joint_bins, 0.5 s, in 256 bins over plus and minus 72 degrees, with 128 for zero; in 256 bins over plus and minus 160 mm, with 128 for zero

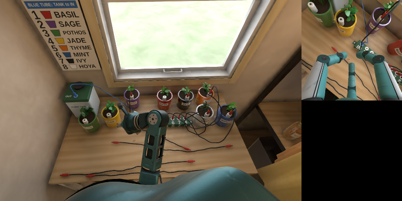R joints 51 9 118 62 -108 86, 432 -201 193, 53 -8 -85, -40 -90 -17, 28, tips 0 -22 152, 19 11 153, -20 11 152. Torso joints 705. Base. Head -40 52. Camera 88 -49 834, 47 -40 -78, -65 -76 0

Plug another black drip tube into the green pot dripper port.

136 132 81 153 130 135 49 128 128 128 128 128 128 128 128 128 128 128 128 128 128 128
